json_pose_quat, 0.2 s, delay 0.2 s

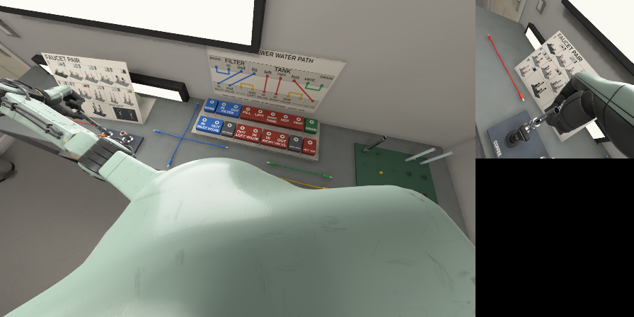R 751 474 1092, 5 -4 -100, 100 -6 5, 4, tips 20 41 149, 21 74 150, 8 54 83, -13 51 75. Base. Camera 86 -20 1641, 38 -14 -91, -34 -94 0
{"arm": {"position": [0.751, 0.474, 1.092], "rotation": [0.032, 0.728, 0.685, 0.003], "gripper": 0.004, "thumb": [0.020, 0.041, 0.149], "index": [0.021, 0.074, 0.150], "middle": [0.008, 0.054, 0.083], "ring": [-0.013, 0.051, 0.075]}, "base": [0.000, 0.000, 0.000]}

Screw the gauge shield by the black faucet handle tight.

{"arm": {"gripper": 0.007, "thumb": [0.012, 0.040, 0.149], "index": [0.030, 0.076, 0.150], "ring": [-0.013, 0.050, 0.074]}}
